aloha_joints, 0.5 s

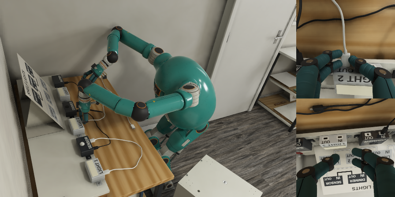R joints 121 78 -85 128 49 -64 -5, 594 -149 153, 77 15 -62, -14 99 5, 24, tips 0 -21 146, 12 20 147, -12 20 147. L joints 113 46 -67 70 90 -93 -38, 628 102 70, 3 -7 -100, -6 100 -7, 11, tips 0 14 144, 12 -14 146, -12 -13 146. Torso joints 359. Base. Camera 764 1151 985, -35 -74 -57, -93 34 13
[1.969, 0.796, -1.165, 1.214, 1.571, -1.615, -0.659, 0.08, 0.000, 0.014, 0.144, 0.012, -0.014, 0.146, -0.012, -0.013, 0.146, 2.115, 1.366, -1.476, 2.230, 0.847, -1.124, -0.085, 0.19, 0.000, -0.021, 0.146, 0.012, 0.020, 0.147, -0.012, 0.020, 0.147, 0.359, 0.000, 0.000, 0.000]

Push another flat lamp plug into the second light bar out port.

[1.968, 0.794, -1.168, 1.201, 1.543, -1.587, -0.686, 0.00, 0.000, -0.027, 0.113, 0.012, 0.021, 0.125, -0.012, 0.022, 0.124, 2.113, 1.363, -1.478, 2.222, 0.847, -1.120, -0.089, 0.19, 0.000, -0.021, 0.146, 0.012, 0.021, 0.147, -0.012, 0.019, 0.147, 0.359, 0.000, 0.000, 0.000]
